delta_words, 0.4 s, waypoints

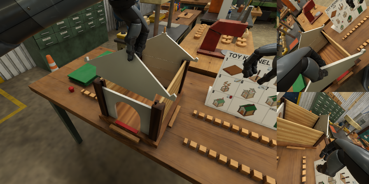R 376 256 348, 0 100 0, -43 0 91, 23, tips 16 27 124, 25 67 125, 6 66 124, -14 66 121. L -16 196 374, -19 95 -25, -53 -31 -79, 3, tips 17 -35 123, 24 -55 125, 6 -55 124, -13 -54 120. Base. Head 0 43. Camera 569, 0 68 73, 100 0 0

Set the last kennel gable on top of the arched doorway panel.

R near 1 close 1t500500500i500500500r500500500 L right 1 down 8 tipaway 0 close 3t506459477i498526486m500511494r500506497 B500500500
